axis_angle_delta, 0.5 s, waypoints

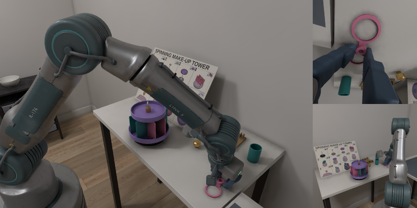R 540 -323 816, 32 17 -93, -13 98 13, 22. Base. Camera 98 -618 1370, 49 72 -49, 82 -57 -2

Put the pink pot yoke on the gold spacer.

position: 0.0 0.6 6.2; rotation: 0.01 -0.07 -1.00 5.5; gripper: 0.0
base: 0.0 0.0 0.0
